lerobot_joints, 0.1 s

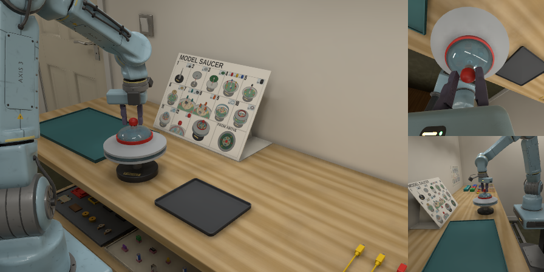R joints -53 18 -43 114 -2 63 123, 454 129 168, 0 0 -100, 68 -74 0, 32. Torso joints 431. Base. Camera -133 -666 552, 67 62 -41, 68 -74 0
{"j1.pos": -53.0, "j2.pos": 17.6, "j3.pos": -42.7, "j4.pos": 113.8, "j5.pos": -2.4, "j6.pos": 63.1, "j7.pos": 123.2, "grip.pos": 45, "t1.pos": 430.9, "forward.pos": 0.0, "left.pos": 0.0, "turn_left.pos": 0.0}

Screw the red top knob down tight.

{"j1.pos": -47.8, "j2.pos": 17.0, "j3.pos": -35.7, "j4.pos": 112.8, "j5.pos": -4.7, "j6.pos": 62.9, "j7.pos": 99.9, "grip.pos": 45, "t1.pos": 430.9, "forward.pos": 0.0, "left.pos": 0.0, "turn_left.pos": 0.0}
